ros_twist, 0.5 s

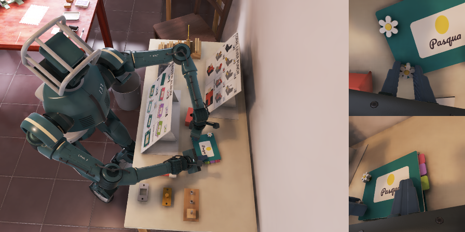R 587 191 29, 37 77 -52, 72 -59 -36, 0. L 496 269 34, 1 0 -100, 21 -98 1, 23. Base. Camera 759 -392 1354, -28 45 -85, 84 54 2

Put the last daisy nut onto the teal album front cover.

right_twist: {linear: {x: 0.000, y: 0.000, z: 0.000}, angular: {x: 0.00, y: 0.00, z: 0.00}}
right_gripper: {position: 0.000}
left_twist: {linear: {x: -0.001, y: -0.001, z: 0.000}, angular: {x: 0.02, y: 0.00, z: -2.00}}
left_gripper: {position: 0.000}
cmd_vel: {linear: {x: 0.000, y: 0.000}, angular: {z: 0.000}}
